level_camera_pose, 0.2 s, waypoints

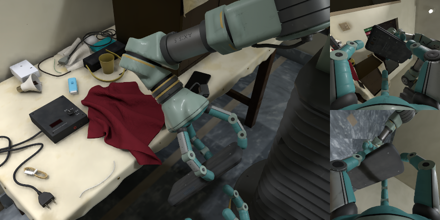R 109 499 383, 62 58 -53, 23 -78 -58, 87, tips 0 -56 146, 41 22 146, -46 25 147. L 103 591 322, -58 -61 54, 24 -76 -60, 105, tips 0 61 147, 52 -30 146, -52 -30 146. Camera 1431, 0 70 72, 100 -1 0
R527625346562558447523422442087t500500500i500500500m500500500 L526648331442439554524424440105t500500500i500500500m500500500

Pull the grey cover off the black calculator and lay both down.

R527625346562558447523422442072t500540491i465475485m544467480 L520644335441439553524424440105
